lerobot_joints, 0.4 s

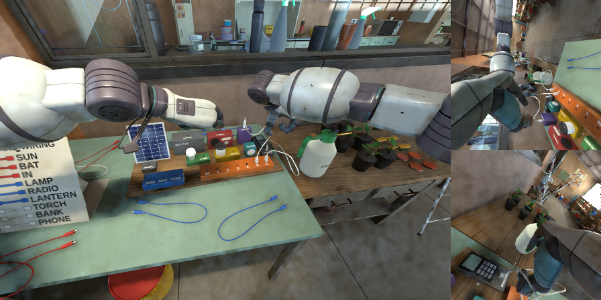R joints 121 26 -97 83 61 -106 125, 855 -142 150, 1 -1 -100, 33 -95 1, 35, tips 23 20 140, 23 96 141, 9 54 92. L joints 128 68 -92 136 63 -36 -16, 642 119 306, 72 -5 -69, -5 99 -13, 11, tips 22 -36 153, 24 -81 155, 9 -54 92. Torso joints 398. Base. Camera 232 12 576, 75 10 -66, 14 -99 0
{"right_j1.pos": 120.8, "right_j2.pos": 25.7, "right_j3.pos": -96.9, "right_j4.pos": 82.8, "right_j5.pos": 61.4, "right_j6.pos": -106.2, "right_j7.pos": 125.3, "right_grip.pos": 29, "right_thumb_x.pos": 22.9, "right_thumb_y.pos": 19.9, "right_thumb_z.pos": 139.7, "right_index_x.pos": 23.0, "right_index_y.pos": 96.1, "right_index_z.pos": 141.5, "right_middle_x.pos": 8.9, "right_middle_y.pos": 53.9, "right_middle_z.pos": 92.4, "left_j1.pos": 128.1, "left_j2.pos": 68.1, "left_j3.pos": -92.5, "left_j4.pos": 135.7, "left_j5.pos": 62.5, "left_j6.pos": -35.9, "left_j7.pos": -15.8, "left_grip.pos": 9, "left_thumb_x.pos": 21.7, "left_thumb_y.pos": -35.8, "left_thumb_z.pos": 153.0, "left_index_x.pos": 23.6, "left_index_y.pos": -80.8, "left_index_z.pos": 154.7, "left_middle_x.pos": 8.9, "left_middle_y.pos": -54.0, "left_middle_z.pos": 92.5, "t1.pos": 397.6, "forward.pos": 0.0, "left.pos": 0.0, "turn_left.pos": 0.0}

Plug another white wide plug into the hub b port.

{"right_j1.pos": 125.7, "right_j2.pos": 25.5, "right_j3.pos": -100.3, "right_j4.pos": 83.1, "right_j5.pos": 65.9, "right_j6.pos": -105.4, "right_j7.pos": 125.7, "right_grip.pos": 30, "right_thumb_x.pos": 22.8, "right_thumb_y.pos": 19.8, "right_thumb_z.pos": 139.7, "right_index_x.pos": 22.8, "right_index_y.pos": 96.2, "right_index_z.pos": 141.4, "right_middle_x.pos": 8.9, "right_middle_y.pos": 53.9, "right_middle_z.pos": 92.5, "left_j1.pos": 128.4, "left_j2.pos": 68.2, "left_j3.pos": -92.3, "left_j4.pos": 135.8, "left_j5.pos": 62.8, "left_j6.pos": -36.0, "left_j7.pos": -15.9, "left_grip.pos": 10, "left_thumb_x.pos": 21.7, "left_thumb_y.pos": -35.8, "left_thumb_z.pos": 153.0, "left_index_x.pos": 23.2, "left_index_y.pos": -81.1, "left_index_z.pos": 154.7, "left_middle_x.pos": 8.9, "left_middle_y.pos": -54.0, "left_middle_z.pos": 92.6, "t1.pos": 395.8, "forward.pos": 0.0, "left.pos": 0.1, "turn_left.pos": 0.0}
